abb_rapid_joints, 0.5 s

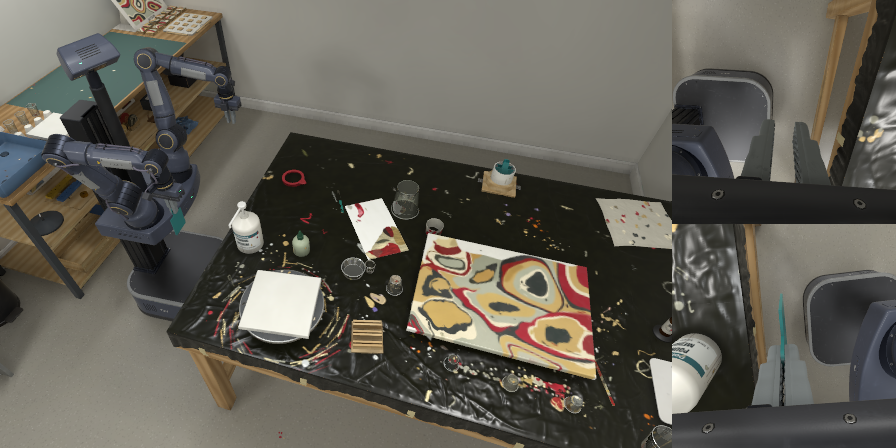R joints -2 -6 4 104 -20 85 -80, 331 -272 267, 0 0 -100, -100 3 0, 2. L joints 6 -12 -9 110 -22 77 -102, 290 363 222, 0 0 -100, 100 -3 0, 16. Torso joints 410. Base. Camera 1179 -1257 1441, -16 66 -74, 97 23 -1
T_ROB_R: MoveAbsJ [-2.4,-6.4,4.0,103.8,-19.7,85.1,-80.0], vmax, fine, tool0;
T_ROB_R: g_MoveTo 1.7;
T_ROB_L: MoveAbsJ [5.6,-12.0,-8.7,110.3,-21.8,77.5,-101.8], vmax, fine, tool0;
T_ROB_L: g_MoveTo 15.7;
Set_torso [410.1];
Set_base [0.0,0.0,0.0];

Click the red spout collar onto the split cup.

T_ROB_R: g_MoveTo 0.0;
T_ROB_L: MoveAbsJ [5.0,-8.9,-7.6,108.2,-21.3,77.1,-99.0], vmax, fine, tool0;
T_ROB_L: g_MoveTo 55.7;
Set_base [-0.1,-0.3,0.0];
